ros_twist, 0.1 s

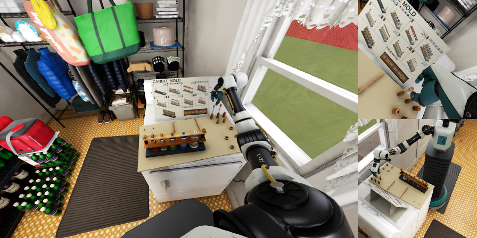R 561 -554 1086, 1 0 -100, 100 -7 1, 13, tips 15 27 124, 15 67 125, 6 43 74, -10 40 66, -21 39 59. Base. Head -26 43. Camera 77 -59 1556, 65 -31 -69, -44 -90 -1

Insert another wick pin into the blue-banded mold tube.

twist: {linear: {x: 0.000, y: 0.000, z: 0.000}, angular: {x: 0.03, y: 0.00, z: -0.01}}
gripper: {position: 0.013}
thumb: {thumb_x: 0.000, thumb_y: 0.000, thumb_z: 0.000}
index: {index_x: 0.000, index_y: 0.000, index_z: 0.000}
middle: {middle_x: 0.000, middle_y: 0.000, middle_z: 0.000}
ring: {ring_x: 0.000, ring_y: 0.000, ring_z: 0.000}
little: {little_x: 0.000, little_y: 0.000, little_z: 0.000}
cmd_vel: {linear: {x: 0.000, y: 0.000}, angular: {z: 0.00}}
head: {pan: 0.00, tilt: 0.00}
